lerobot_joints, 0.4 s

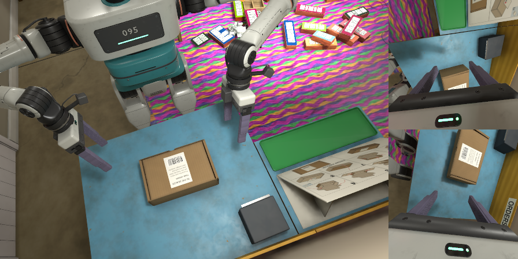R joints 116 62 -104 123 -81 72 -38, 434 -199 200, 26 23 -94, 95 10 29, 100. L joints 117 58 -111 117 -87 69 -31, 477 223 180, 31 -14 -94, 95 4 31, 100. Torso joints 340. Base. Camera 811 48 917, -45 6 -89, 30 95 -9
{"right_j1.pos": 115.7, "right_j2.pos": 62.5, "right_j3.pos": -103.7, "right_j4.pos": 122.7, "right_j5.pos": -81.3, "right_j6.pos": 72.0, "right_j7.pos": -37.8, "right_grip.pos": 78, "left_j1.pos": 117.4, "left_j2.pos": 58.3, "left_j3.pos": -111.4, "left_j4.pos": 117.0, "left_j5.pos": -87.3, "left_j6.pos": 69.0, "left_j7.pos": -30.9, "left_grip.pos": 78, "t1.pos": 340.3, "forward.pos": 0.0, "left.pos": 0.0, "turn_left.pos": 0.0}

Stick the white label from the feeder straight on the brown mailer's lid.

{"done": true}
